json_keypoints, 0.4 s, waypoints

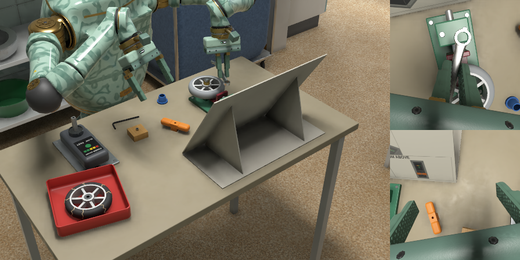R 486 -162 1032, 59 4 -81, 7 -100 0, 110. L 505 124 956, 22 -17 -96, -60 -80 0, 12. Camera 1387 -1023 1799, -53 60 -60, 76 65 -1
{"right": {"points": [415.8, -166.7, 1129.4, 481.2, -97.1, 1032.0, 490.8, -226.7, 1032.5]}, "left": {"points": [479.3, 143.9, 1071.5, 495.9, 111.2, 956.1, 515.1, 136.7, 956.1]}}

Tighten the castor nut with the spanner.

{"right": {"points": [415.4, -166.4, 1129.4, 480.8, -96.9, 1031.9, 490.4, -226.5, 1032.6]}, "left": {"points": [472.1, 217.4, 1025.7, 499.4, 196.5, 910.3, 506.5, 215.7, 910.3]}}
